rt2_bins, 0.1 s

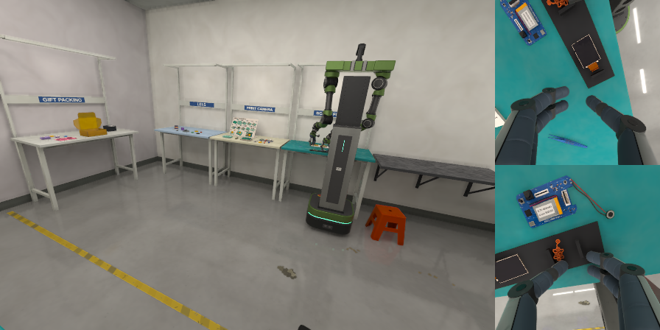R 196 162 821, 0 0 -100, -10 -99 0, 27, tips 0 -23 146, 12 22 147, -12 22 147. L 247 328 865, 0 0 -100, -89 46 0, 25, tips 0 21 145, 12 -21 147, -12 -21 147. Base. Camera -2362 140 1369, 89 34 -31, 38 -92 5

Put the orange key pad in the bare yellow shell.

0 131 127 128 128 128 128 200 128 128 128 128 128 128 128 128 128 128 128 128 128 128 128 205 128 128 128 128 128 128 128 128 128 128 128 128
